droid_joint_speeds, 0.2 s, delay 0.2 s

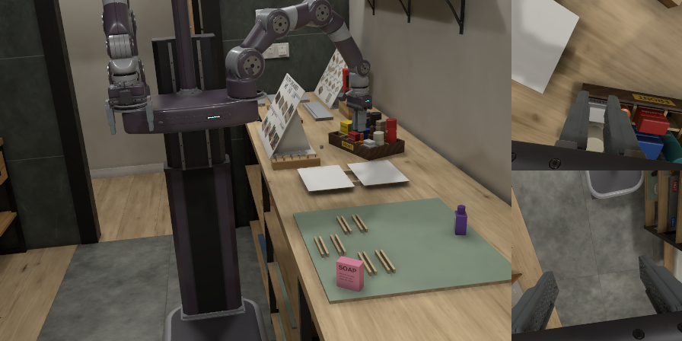R joints -5 -15 34 120 0 41 5, 305 -166 316, 0 0 -100, 0 100 0, 94. L joints 109 44 27 76 0 33 0, -85 617 135, 0 0 -100, -95 -32 0, 21. Torso joints 866. Base. Camera 1823 11 705, -93 10 -34, 13 99 -7

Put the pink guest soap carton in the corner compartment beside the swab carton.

[0.00, 0.00, 0.00, 0.00, 0.00, 0.00, 0.00, 0.00, -0.44, -0.27, 0.26, 0.42, 0.00, -0.41, 0.44, 0.78, 0.000, 0.000, 0.000, 0.00]
